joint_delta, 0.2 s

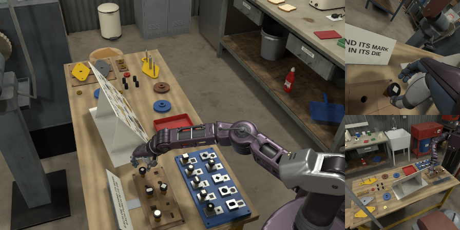R joints 93 2 -113 54 87 -39 30, 647 82 896, 1 0 -100, 87 49 0, 38, tips 12 14 105, 20 64 106, 5 64 105, -8 33 55, -18 33 50. Torso joints 629. Base. Camera -82 446 1843, 63 -43 -65, -57 -83 1

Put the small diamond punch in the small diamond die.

R485499496495487511505501t500500500i500500500m500501500r500501499l500500500 B500500500
